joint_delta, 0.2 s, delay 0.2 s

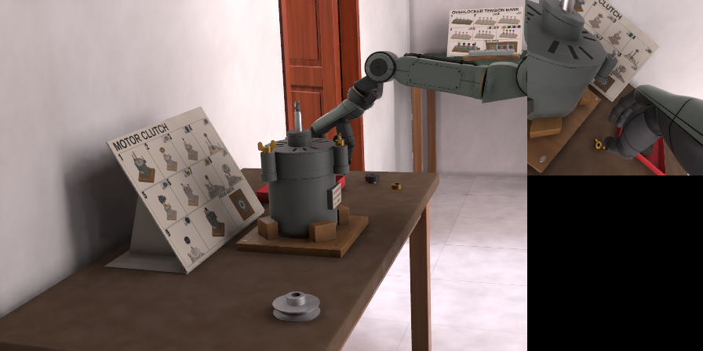R joints -15 -6 106 5 -63 -8, 513 155 116, 0 1 -100, 93 38 0, 30, tips 19 32 149, 31 81 150, 8 81 150, -13 48 80. Torso joints 758. Camera -480 1599 539, 62 -75 -24, -78 -63 -7

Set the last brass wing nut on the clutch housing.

R492500416448592580500t500500500m500500500r500500500
